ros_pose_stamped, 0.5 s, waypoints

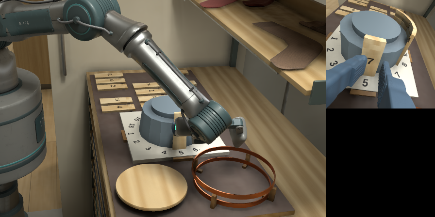R 607 -240 105, 3 82 -57, 100 -3 1, 27. Base. Camera 347 -1234 701, 16 87 -46, 99 -15 5
pose: {position: {x: 0.6068, y: -0.2396, z: 0.1048}, orientation: {x: -0.634, y: -0.617, z: -0.338, w: 0.321}}
gripper: {position: 0.0268}
base: {forward: 0.0000, left: 0.0000, turn_left: 0.000}

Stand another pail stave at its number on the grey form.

pose: {position: {x: 0.5703, y: -0.2435, z: 0.1671}, orientation: {x: -0.455, y: -0.828, z: -0.233, w: 0.231}}
gripper: {position: 0.0242}
